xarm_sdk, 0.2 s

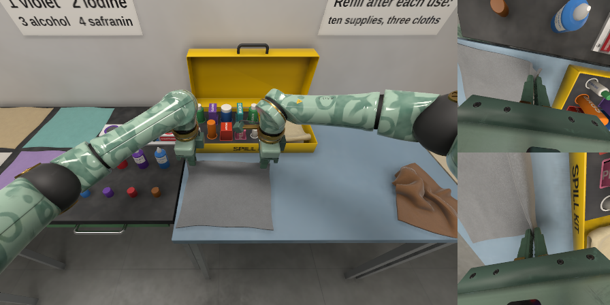R 520 -110 68, 2 0 -100, 100 -3 2, 6. L 530 113 70, 4 0 -100, 100 -4 4, 4. Base. Head 0 49. Camera 131 0 563, 66 0 -75, 0 -100 0
right.set_servo_cartesian([519.8, -109.6, 68.4, 178.8, 0.0, 88.1])
right.set_gripper_position(44)
left.set_servo_cartesian([529.6, 112.7, 69.8, 177.8, -0.2, 87.8])
left.set_gripper_position(32)
base.move(0.0, 0.0, 0.0)
head.move(-0.1, 48.7)

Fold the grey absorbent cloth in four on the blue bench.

right.set_servo_cartesian([500.2, -108.5, 87.9, 177.8, 0.0, 88.1])
right.set_gripper_position(55)
left.set_servo_cartesian([508.9, 114.7, 88.3, 176.9, -0.2, 87.8])
left.set_gripper_position(0)
